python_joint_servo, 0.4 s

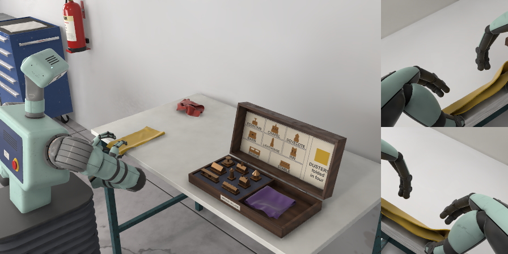R joints 61 10 -95 86 -30 -107 153, 467 125 8, 88 38 -27, 30 -1 95, 44, tips 13 11 105, 18 68 106, 3 67 106. L joints -8 10 0 110 -38 29 44, 466 215 7, 89 -37 -27, -30 0 -96, 44, tips 13 -10 105, 18 -65 106, 3 -68 106. Torso joints 200. Base. Camera -407 -1420 953, 58 69 -43, 76 -65 -3
right.servo_j([1.062, 0.179, -1.665, 1.498, -0.529, -1.864, 2.668])
right.gripper.move(0.044)
right.move_thumb(0.013, 0.011, 0.105)
right.move_index(0.018, 0.068, 0.106)
right.move_middle(0.003, 0.067, 0.106)
left.servo_j([-0.131, 0.168, 0.000, 1.922, -0.667, 0.504, 0.760])
left.gripper.move(0.044)
left.move_thumb(0.013, -0.010, 0.105)
left.move_index(0.018, -0.065, 0.106)
left.move_middle(0.003, -0.068, 0.106)
torso.move(0.200)
base.move(0.000, 0.000, 0.000)

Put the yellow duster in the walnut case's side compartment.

right.servo_j([1.053, 0.176, -1.665, 1.507, -0.534, -1.872, 2.661])
right.gripper.move(0.018)
right.move_thumb(0.013, 0.027, 0.105)
right.move_index(0.018, 0.054, 0.106)
right.move_middle(0.004, 0.056, 0.106)
left.servo_j([-0.147, 0.167, 0.000, 1.931, -0.667, 0.513, 0.755])
left.gripper.move(0.018)
left.move_thumb(0.013, -0.027, 0.105)
left.move_index(0.018, -0.054, 0.106)
left.move_middle(0.003, -0.055, 0.106)
